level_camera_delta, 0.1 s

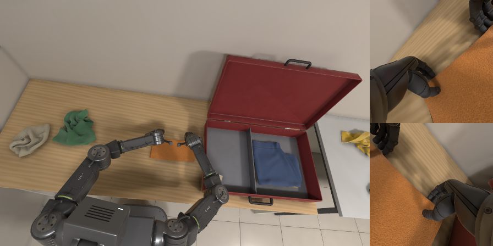R 148 1158 448, 0 99 -14, -4 14 99, 28, tips 13 19 104, 18 60 105, 4 60 105, -11 60 102, -23 61 92. L -16 1159 461, -2 99 -14, -10 -14 -98, 29, tips 13 -19 104, 17 -60 106, 3 -60 105, -11 -60 102, -23 -61 92. Base. Camera 1965, 11 89 45, 99 -12 0

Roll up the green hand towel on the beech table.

R500491502501500500511t500494500i500506500m500506500r500506500l500507500 L500491502500500500511t500506500i500494499m500494500r501494500l500494500 B500500500
